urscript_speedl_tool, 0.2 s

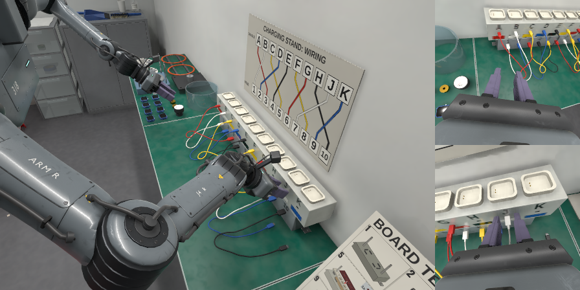R 185 587 544, 71 64 27, 35 0 -93, 30. L -191 527 1011, 77 64 1, 1 0 -100, 30. Base. Camera 713, 0 61 79, 100 -1 0

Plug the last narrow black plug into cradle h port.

speedl(in_tool([-0.009, 0.002, -0.105, 0.00, 0.00, 0.00]), a=5) # right
rq_move(175) # right
speedl(in_tool([0.000, 0.000, 0.000, 0.00, 0.00, 0.00]), a=5) # left
rq_move(174) # left
set_base([0.000, 0.000, 0.00])
